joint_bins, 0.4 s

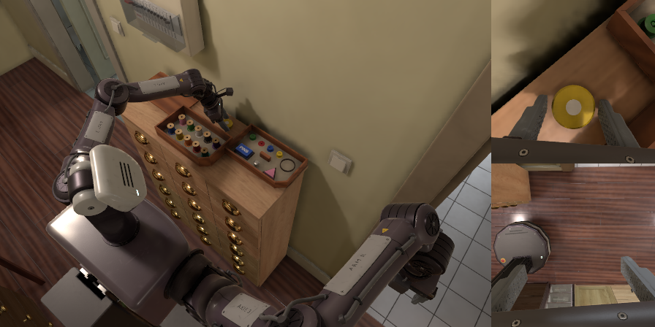R joints 7 140 -15 96 -78 49 91, 348 -529 279, 0 0 -100, 0 -100 0, 110. L joints 101 33 -125 62 -45 27 -100, 678 241 22, 24 -29 -93, -76 -65 0, 59. Torso joints 883. Base. Camera -11 -400 1087, 44 35 -83, 59 -80 -2

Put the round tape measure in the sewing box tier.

128 128 128 128 128 128 128 255 128 128 128 128 128 128 128 103 128 128 128 128
